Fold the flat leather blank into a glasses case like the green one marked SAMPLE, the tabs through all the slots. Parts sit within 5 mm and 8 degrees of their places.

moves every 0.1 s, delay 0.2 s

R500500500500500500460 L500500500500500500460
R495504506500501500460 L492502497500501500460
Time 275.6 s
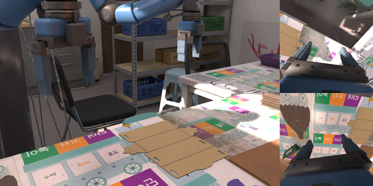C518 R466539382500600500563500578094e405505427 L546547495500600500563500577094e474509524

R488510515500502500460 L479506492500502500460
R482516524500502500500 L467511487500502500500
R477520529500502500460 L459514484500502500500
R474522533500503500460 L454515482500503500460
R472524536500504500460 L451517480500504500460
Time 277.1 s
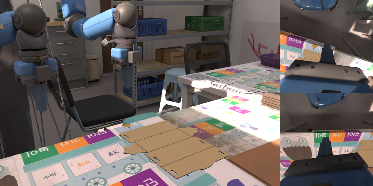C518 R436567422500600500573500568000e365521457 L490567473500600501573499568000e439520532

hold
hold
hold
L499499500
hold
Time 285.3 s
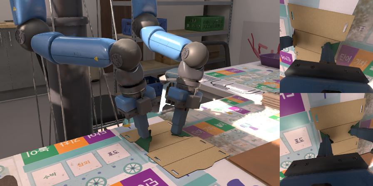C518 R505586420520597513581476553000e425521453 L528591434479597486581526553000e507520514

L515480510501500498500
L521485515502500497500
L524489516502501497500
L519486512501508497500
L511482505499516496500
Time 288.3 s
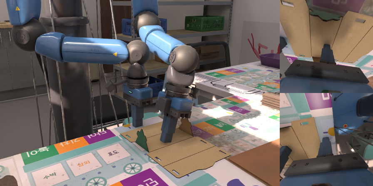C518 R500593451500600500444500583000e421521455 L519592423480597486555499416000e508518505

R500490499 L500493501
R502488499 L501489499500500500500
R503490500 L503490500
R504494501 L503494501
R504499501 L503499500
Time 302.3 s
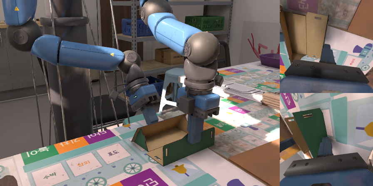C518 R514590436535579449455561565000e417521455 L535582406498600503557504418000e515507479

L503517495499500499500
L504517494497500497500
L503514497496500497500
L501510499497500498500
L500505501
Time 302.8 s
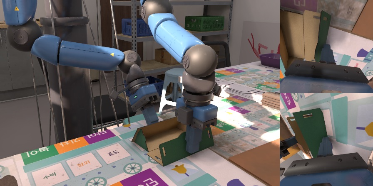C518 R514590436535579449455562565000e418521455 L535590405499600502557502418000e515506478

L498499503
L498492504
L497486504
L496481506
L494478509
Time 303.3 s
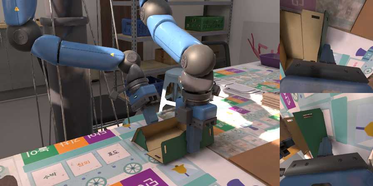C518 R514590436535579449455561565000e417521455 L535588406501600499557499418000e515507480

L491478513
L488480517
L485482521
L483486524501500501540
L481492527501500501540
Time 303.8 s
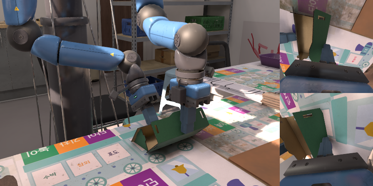C518 R514590436535579449455561565000e417521455 L531577412501600499557499418000e512512488

L480497527500500500540
L482503525500500500540
R498500501 L485506521501500501540
R487499506 L490506515501500501536
R475499510 L494505509500500500500
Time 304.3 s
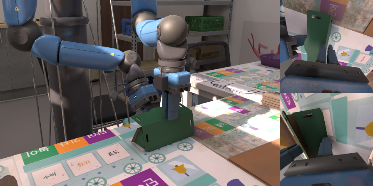C518 R514590436535579449455562565000e418521455 L521575425500600499557499418017e506518503

R466494505503500502500 L496505505
R461489497507500505540 L497505503
R460486485510500507500 L498507501
R463485475512500508540 L499510501500500500495
R467483469513500509540 L499513500
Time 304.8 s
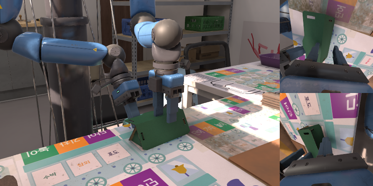C518 R497587438531584455452555569000e404520452 L519577429500600500557500418046e505519508

R470481468513500509540 L499515500
R477482471512500509532 L501513500
R484484475510500508500 L501508499
R489487480508500507500 L501504499500500500495
R493491486506500505500
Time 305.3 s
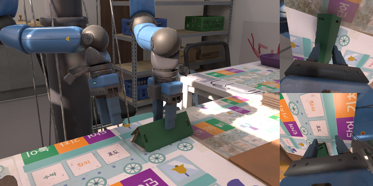C518 R481577422517596477446528579060e396517464 L518582429500600500557500418041e505519508

R497495493503500503500 L500500500500501500495
hold
L500500500499500500495
hold
L500501500500500500495
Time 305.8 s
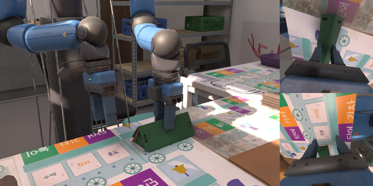C518 R478574417511598485444519581060e402519466 L518583429500600500557500418029e505519508

R500500499
L500500500500500500495
hold
L500500500500500500516
hold
hold
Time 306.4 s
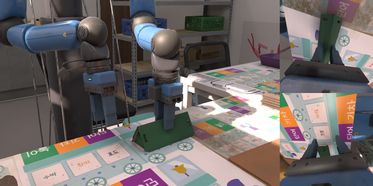C518 R478574417511598485444519581060e403519466 L518583429500600500557500418028e505519508

hold
L500500500
hold
L500498500500500500516
L501488501
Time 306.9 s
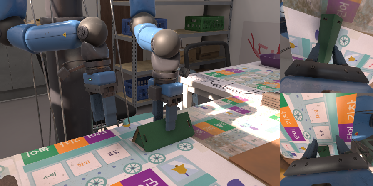C518 R478574417511598484444519581060e403519466 L518583429500600500557500418044e505519508

L503477503
L510471509497500498500
L517470517494500496500
L524475526493500495500
L529482532493500494500
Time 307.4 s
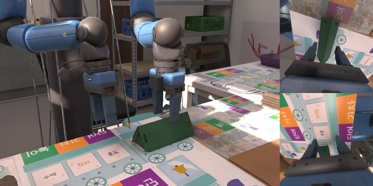C518 R478574417511598485444519581060e403519466 L521574431501600498557497418060e505520511

L530489534493500495500
L529495533494500496500
R500500500 L522498525497500496500
L514499516498500497500
L507499508
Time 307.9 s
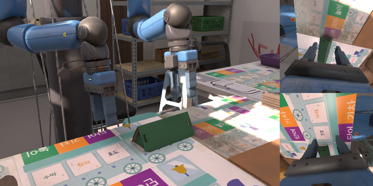C518 R478574417511598484444519581060e403519466 L535566447510598484556482419060e501521530

hold
hold
hold
hold
L500500500
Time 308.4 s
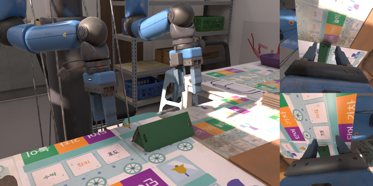C518 R478574417511598484444519581060e403519466 L539565452512598482556479420060e499521533

hold
hold
hold
hold
hold
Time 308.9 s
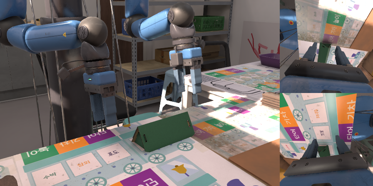C518 R478574417511598484444519581060e403519466 L539565452512598483556479420060e499521533

done
